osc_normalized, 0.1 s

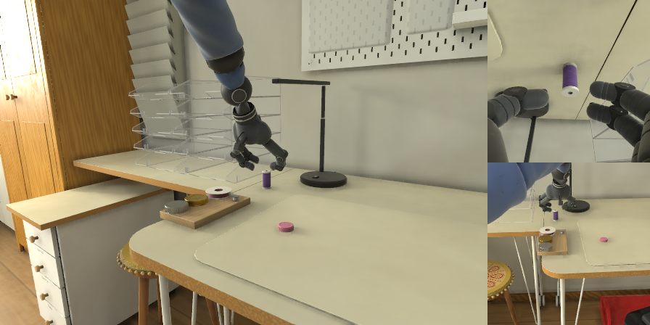R 981 -451 810, 54 8 -84, -7 100 5, 47, tips 0 -36 159, 15 34 160, -15 34 160. Camera 240 -962 1011, 77 61 -20, 62 -79 -3

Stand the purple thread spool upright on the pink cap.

[0.009, -0.001, -0.018, 0.000, 0.000, 0.000, 0.44, 0.000, 0.022, 0.001, 0.000, -0.025, 0.001, 0.000, -0.032, 0.001]
